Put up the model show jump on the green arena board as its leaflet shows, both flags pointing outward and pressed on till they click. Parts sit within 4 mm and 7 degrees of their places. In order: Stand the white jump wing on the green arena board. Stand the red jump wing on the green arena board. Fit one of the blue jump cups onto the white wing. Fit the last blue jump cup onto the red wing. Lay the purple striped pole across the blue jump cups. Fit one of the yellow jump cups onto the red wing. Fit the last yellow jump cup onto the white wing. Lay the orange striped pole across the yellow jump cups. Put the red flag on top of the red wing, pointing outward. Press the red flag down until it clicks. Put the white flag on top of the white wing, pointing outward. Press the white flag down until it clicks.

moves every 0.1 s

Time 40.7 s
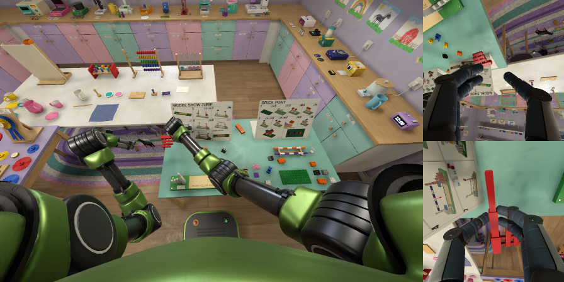C559 R444692376488599507505508400009t500487644i512513646m488513646e511635290 L395649339524588542410504543035t500527646i512474647m488474647e433657254 E498558

hold
hold
R502499498501500500500
R505499495505499499500
R510499491509499499500
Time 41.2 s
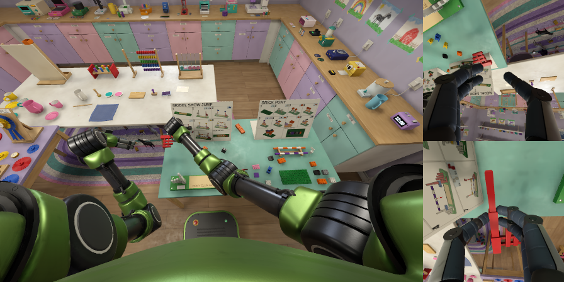C559 R445692376488599509505510401009t500487644i512513646m488513646e511636289 L395649339524588542410504543035t500527646i512474647m488474647e433657254 E498558

R519500483517498497500
R528500475524497494500
R536501466531494490500
R542501461534492487500
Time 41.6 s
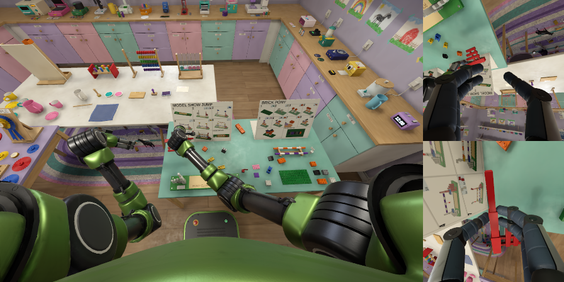C559 R453692369494594533510534406009t500487644i512513646m488513646e521648274 L395649339524588542410504543035t500527646i512474647m488474647e433657254 E498558

R547501458535490483500
R549501457534488480500
R551502456533485477500t500518492i500484493m500483493
R552502455532483475500
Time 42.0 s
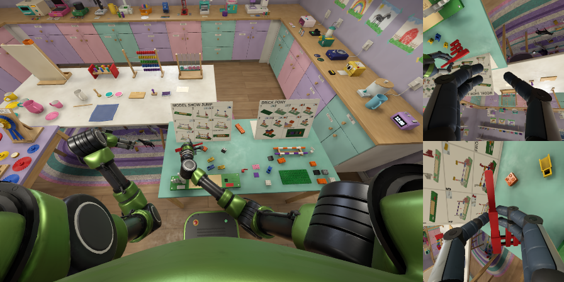C559 R470692356506573568533563430009t500487644i512513646m488513646e541657254 L395649339524588542410504543035t500527646i512474647m488474647e433657254 E498558

R555503454530481472500
R556503453528480469500
R558503452526479466500
R559503451524479464500
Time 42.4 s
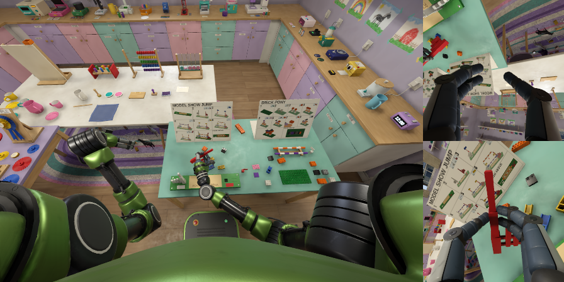C559 R489692340508543590569563464009t500486644i512513646m488513646e565657237 L395649339524588542410504543035t500527646i512474647m488474647e433657254 E498558

R561503450520480462500
R561504451517483461500
R557505453513486462500
R551506457511489465500
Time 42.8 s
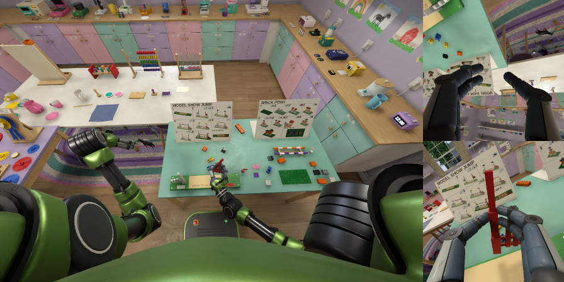C559 R509693324501520598596529493009t500486644i512513646m488513646e584648218 L395649339524588542410504543035t500527646i512474647m488474647e432657255 E498558

R540509466507492471500
R528512476505495479500
R516513487 L500500499
R507511495501499495500
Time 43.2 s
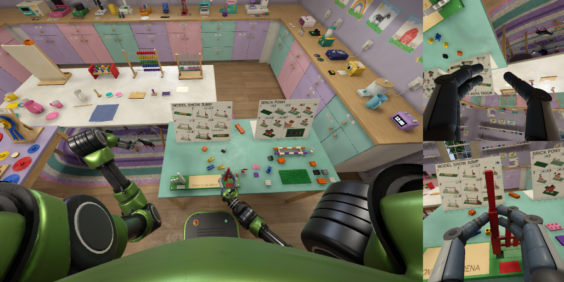C558 R521697314498513599600501502009t500486644i512513646m488513646e588641207 L395649339524588542410504543035t500527646i512474647m488474647e433657255 E498558

R502506499
R500503500
hold
hold
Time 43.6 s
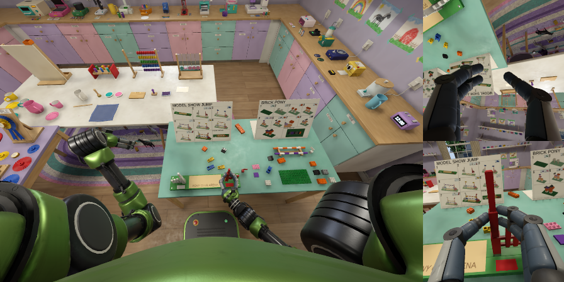C559 R521698314498513599600499502009t500486644i512513646m488513646e588642207 L395649339524588542410504543035t500527646i512474647m488474647e433657255 E498558

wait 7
R500501499
R500503499
R500505500
R500506500
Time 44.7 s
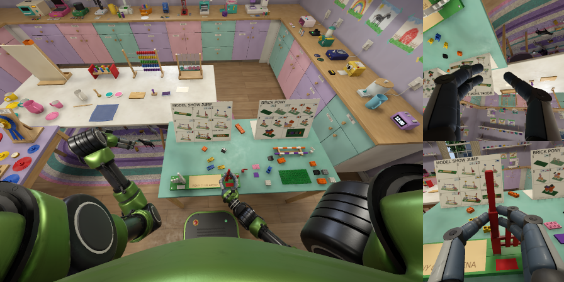C559 R521699314498513599600499502009t500486644i512513646m488513646e587642207 L395649339524588542410504543035t500527646i512474647m488474647e433657255 E498558

R500507500
R500507499
R500508499501500500500
R500510498
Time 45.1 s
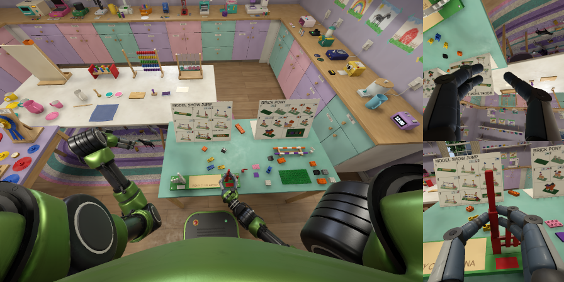C559 R521702314498513599600499502009t500486644i512513646m488513646e586643208 L395649339524588542410504543035t500527646i512474647m488474647e433657255 E498558

R500509499501501500500
R500507499
R500504499
R500502499
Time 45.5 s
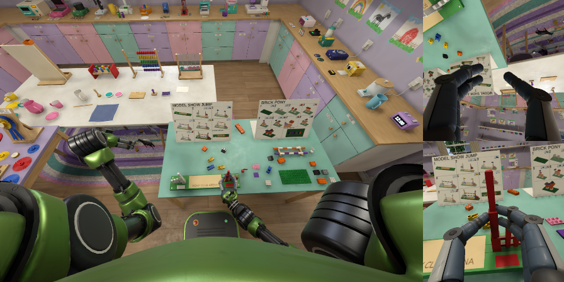C559 R521705314499512599600499501009t500486644i512513646m488513646e587644211 L395649339524588542410504543035t500527646i512474647m488474647e433657255 E498558

Rt500517493
hold
hold
Rt500509497i500492497m500491497 L507504499499501501500
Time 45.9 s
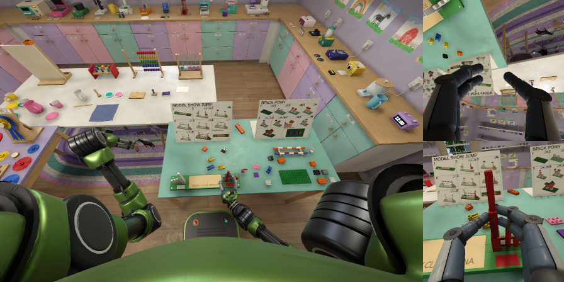C559 R521705314499512599600499501009t500486645i512513646m488512646e587644211 L395649339524588542410504543035t500527646i512474647m488474647e433657255 E498558

Rt500501500i500501500m500500501 L515509499498503503500
Rt500499500i500502500m500502500 L529518500495505505500
R500500498t500498500i500503500m500503500 L541525500493507507500
R500499494501500500500t500497499i500503499m500503499 L552533500491509509500
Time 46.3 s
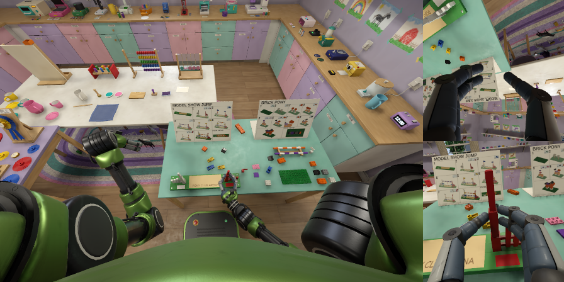C559 R521705314499512599600499501014t500484645i512515646m488515647e587644211 L403655339521591536412502547035t500527646i512474647m488474647e437657251 E498558

R500497489t500492500i500507500m500508500 L558537499491510510500
R500493483t500493500 L558537499491511510500
R500488478500500501500m500505500 L555536499492510509500
R501478477500500502500 L555536500491510509500
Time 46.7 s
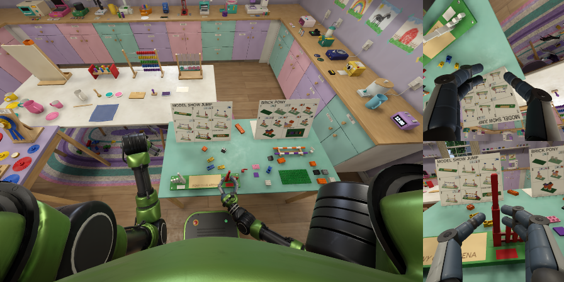C558 R520703309499511599600500501027t500477645i512521646m488522647e597642220 L423668339513596523419497558035t500527646i512474647m488474647e441658242 E498558

R502465480500501505500 L557538500491510509500
R505454488499504509500 L560539500490511510500
R509448496497508514500i500501500 L561540499490511510500
R515451505494514520500 L562540499490512510500
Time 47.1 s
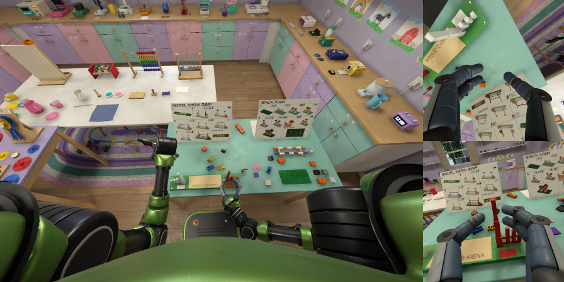C559 R522689303501513599599510498029t500477645i512522646m488523647e611637238 L443682339503599510427495568035t500527646i512474647m488474647e441658241 E498558

R522460511492521524500 L562540499490512510500
R527473516490527527500 L562540499490511510500
R530484519488531528500 L562540499490511510500
R530492521489534529500 L562541499490511510500
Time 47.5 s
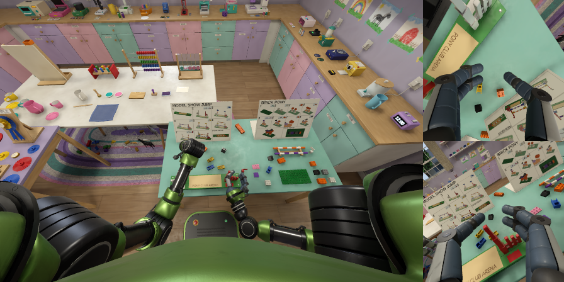C559 R531678309523529593587537467029t500477645i512523646m488523647e610635230 L465696339490599499438495578035t500527646i512474647m488474647e445658249 E498558

R530495521490535530500 L561541499490511510500
R530497521492536531500 L559540499490511509500
R531497521494536531500 L555539499491510509500
R533496521496537532500 L546537498493508507500
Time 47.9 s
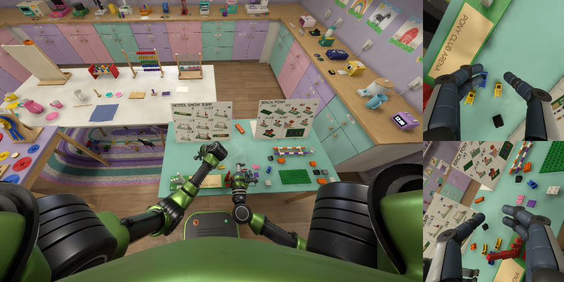C559 R543677316544552573546557432029t500477645i512523646m488523647e596641216 L486711338476596489450498586035t500527646i512474647m488474647e455655261 E498558

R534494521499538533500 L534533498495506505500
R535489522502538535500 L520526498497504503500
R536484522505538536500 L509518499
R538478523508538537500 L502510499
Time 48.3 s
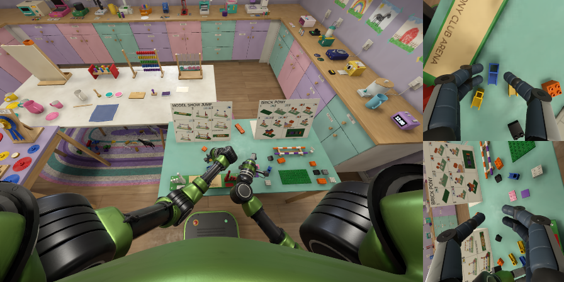C559 R556675323547572552485564425029t500477645i512523646m488523647e576647210 L495721338470594485455499589035t500527646i512474647m488474647e463652267 E498558

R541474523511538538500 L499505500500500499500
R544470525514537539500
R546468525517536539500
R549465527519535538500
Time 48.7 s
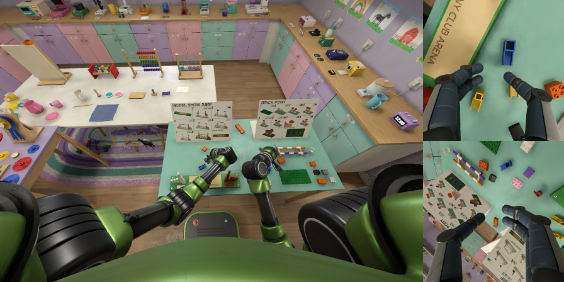C559 R571666332531584546427551455029t500477645i512523646m488523647e557653217 L495722338471594485455500589035t500527646i512474647m488474647e464652267 E498558

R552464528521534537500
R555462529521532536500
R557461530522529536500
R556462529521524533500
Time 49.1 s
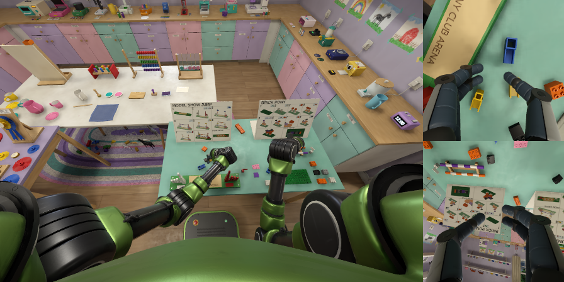C559 R589653343513580558401517498029t500477645i512523646m488523647e550658238 L495722338471594485455500589035t500527646i512474647m488474647e464652267 E498558

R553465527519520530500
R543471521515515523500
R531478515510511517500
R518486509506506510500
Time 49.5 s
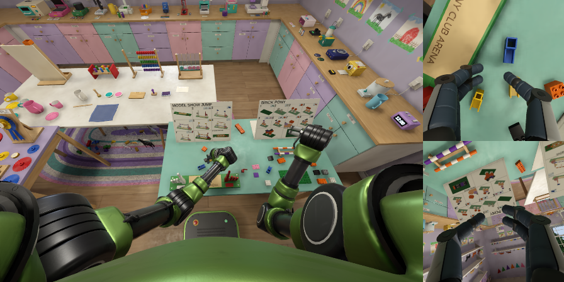C559 R605643351502569572403483519029t500476645i512523646m488523647e556657256 L495722338471594485455500589035t500527646i512474647m488474647e463652266 E498558

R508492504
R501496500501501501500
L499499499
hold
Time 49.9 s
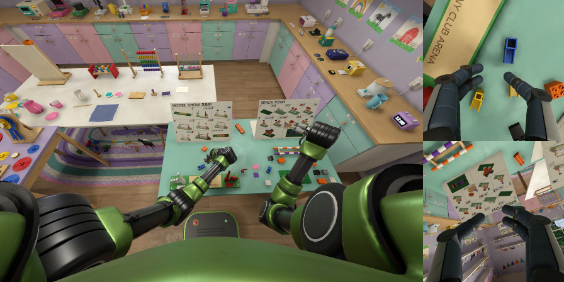C559 R607641353501568574404479521029t500476645i512523646m488523647e559657259 L495722338471594485455500589035t500527646i512474647m488474647e463652266 E498558

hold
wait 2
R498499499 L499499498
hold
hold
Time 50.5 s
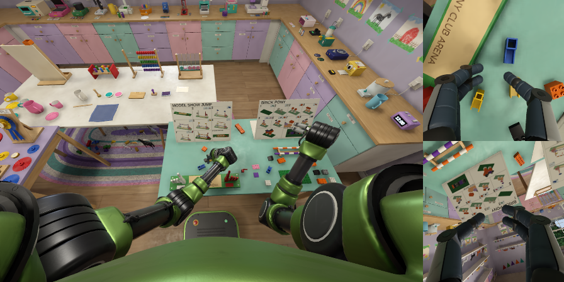C559 R607641353501568573404479521029t500476645i512523646m488523647e558657259 L495722337471594485455500589035t500527646i512474647m488474647e463652266 E498558

L499499499
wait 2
L495494500
L490490500
L480486500
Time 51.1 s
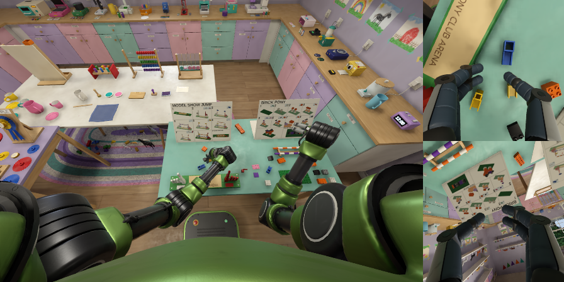C559 R607641353501568573404479521029t500476645i512523646m488523647e558657259 L493720338471594485455500589035t500527646i512474647m488474647e462652266 E498558

L472487500
L466495500500499500500
L466505501
L473512501
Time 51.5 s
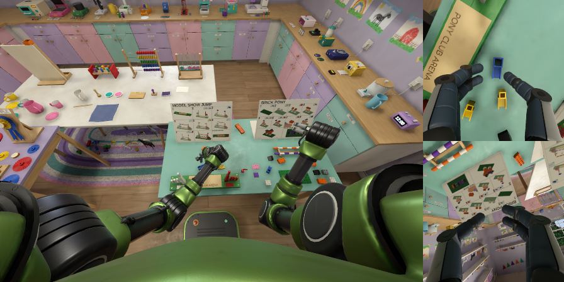C559 R607641353501568573404479521029t500476645i512523646m488523647e559657259 L482719338471595485454500589035t500527646i512474647m488474647e456654262 E498558

L481513500
L490509499
L495504499
hold
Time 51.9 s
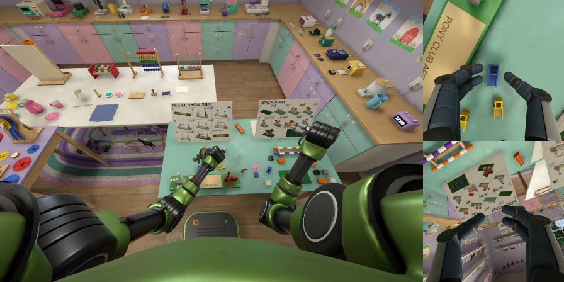C559 R607641353501568573404479521029t500476645i512523646m488523647e558657259 L478722338471594485454500589035t500527646i512474647m488474647e454655261 E498558

L499500499
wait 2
L500505499
L500512500
L500517500
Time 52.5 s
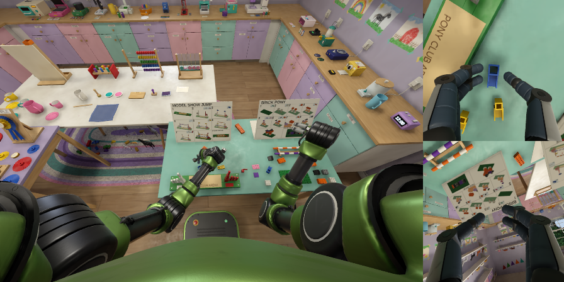C559 R607641353501568573404479521029t500476645i512523646m488523647e558657259 L479724338471594485454500589035t500527646i512474647m488474647e455655261 E498558

L499519499
L499516499500500500500
L499511499
hold
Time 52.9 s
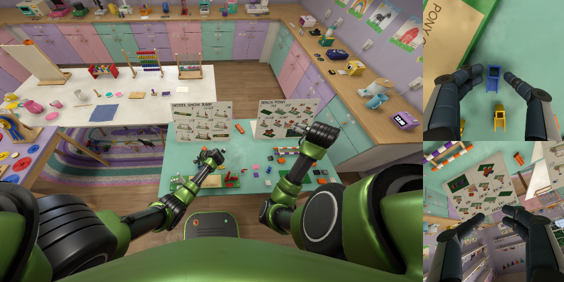C559 R607641353501568573404479521029t500476645i512523646m488523647e558657259 L479730338470594485454500589035t500527646i512474647m488474647e456654262 E498558

hold
hold
hold
Lt500496500i500504500m500504500
Lt500495500i500505500
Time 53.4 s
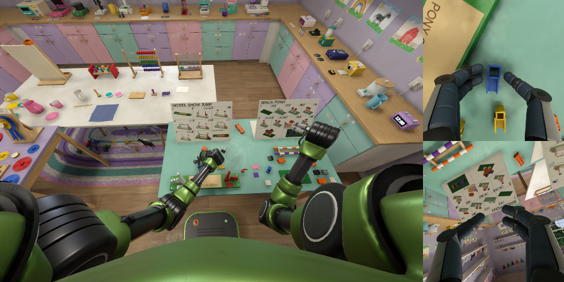C559 R607641353501568573404479521029t500476645i512523646m488523647e558657259 L479730338471594485454500589034t500526646i512475647m488474646e456654263 E498558

Lt500495500i500505500m500505500
Lt500495500i500505500
Lt500495500i500505500m500505500
Lt500495500i500505500
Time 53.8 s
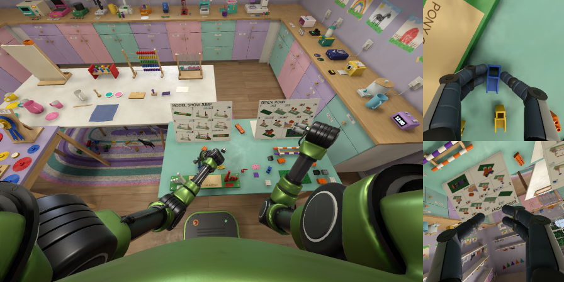C559 R607641353501568573404479521029t500476645i512523646m488523647e558657259 L479730338471594485454500589023t500519646i512481647m488477646e456654263 E498558

Lt500495500i500505500m500505500
Lt500501500i500500499
Li500500499m500505500
Lt500501499
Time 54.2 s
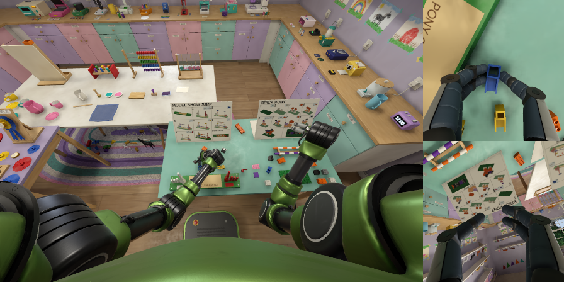C559 R607641353501568573404479521029t500476645i512523646m488523647e558657259 L479730339471594485454500589021t500519646i512482647m488481646e456654263 E498558

Lm500505500
Lt500499500m500502500
Lt500494498i500504499m500504499
Lt500488496i500508497m500508497
